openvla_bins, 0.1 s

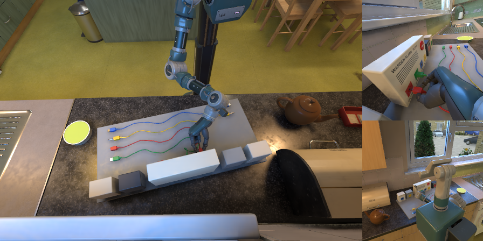R 84 124 729, 15 95 29, -98 18 -9, 5, tips 16 33 124, 16 61 125, 7 44 65, -10 42 58, -22 41 52. Base. Camera 769, -3 -46 -89

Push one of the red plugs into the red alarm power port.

128 129 127 128 128 128 0 128 128 128 128 128 128 128 128 128 128 128 128 128 128 128 128 128 128
